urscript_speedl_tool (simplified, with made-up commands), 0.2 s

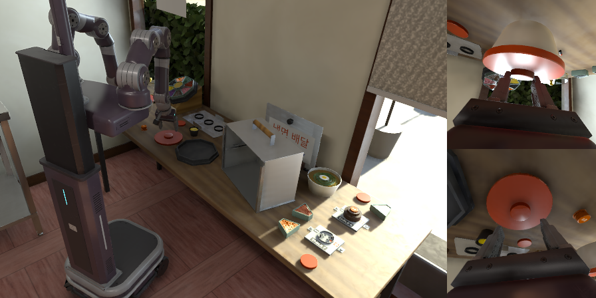R -248 879 1600, 7 93 36, -98 0 19, 76. L -433 795 1802, 38 65 66, -87 0 50, 44. Base. Camera 946, 2 53 85, 100 -5 0

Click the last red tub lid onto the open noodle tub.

right: speedl(in_tool([0.024, 0.003, 0.060, -0.01, -0.03, 0.01]), a=5)
right: rq_move(76)
left: speedl(in_tool([0.000, 0.000, 0.000, 0.00, 0.00, 0.00]), a=5)
left: rq_move(162)
set_base([0.000, 0.000, 0.00])
